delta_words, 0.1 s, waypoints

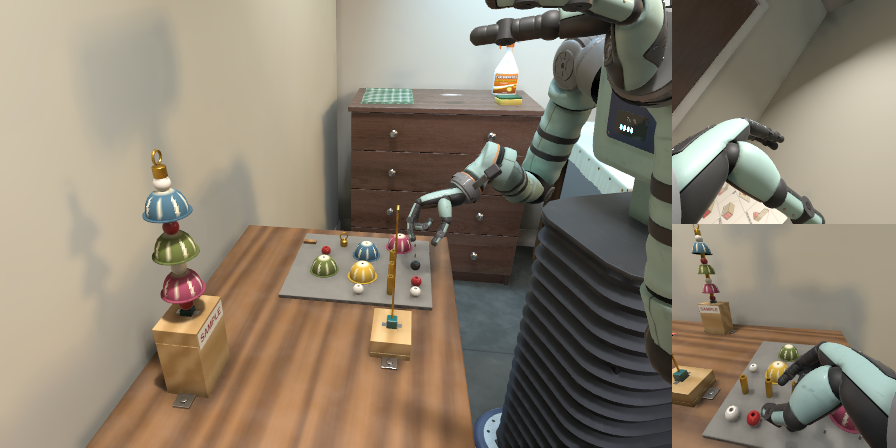R 158 397 726, -28 70 -65, -94 -5 35, 16, tips 13 20 104, 13 59 105, 5 37 62. L 98 8 306, -98 -1 20, 19 34 92, 81, tips 13 10 103, 18 -89 104, 3 -90 105. Base. Camera 483, -1 45 89, 100 1 0

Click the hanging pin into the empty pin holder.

R left 2 down 27 near 3 tipnear 3 cw 3 tipright 2 open 1t500499500i500500501m500500499 L left 1 down 1 tipaway 0t500500500m500500500 B500500500
